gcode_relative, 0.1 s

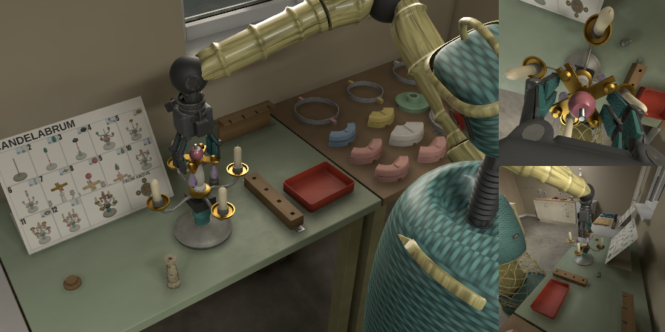R 714 49 240, -1 0 -100, -20 -98 1, 80. Camera -168 734 1062, 57 -56 -61, -71 -71 -1

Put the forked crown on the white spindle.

G91 G1 X-0.2 Y0.2 Z-0.5 A0.0 B0.0 C0.0 S95.3
